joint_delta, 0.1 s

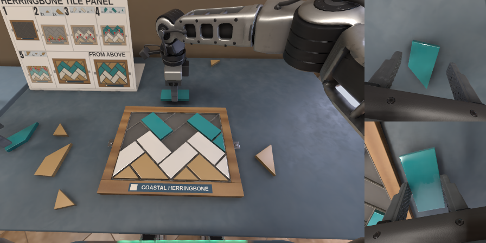R joints 94 0 -106 59 -78 78 -33, 518 25 43, 1 0 -100, 100 0 1, 47. L joints 88 92 -95 99 89 -84 -35, 344 506 48, -1 0 -100, 67 74 0, 71. Torso joints 360. Base. Head 0 53. Camera 115 0 405, 61 0 -80, 0 -100 0

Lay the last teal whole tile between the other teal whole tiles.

R543560499671500489479490 L500500500501500500500500 B500500500
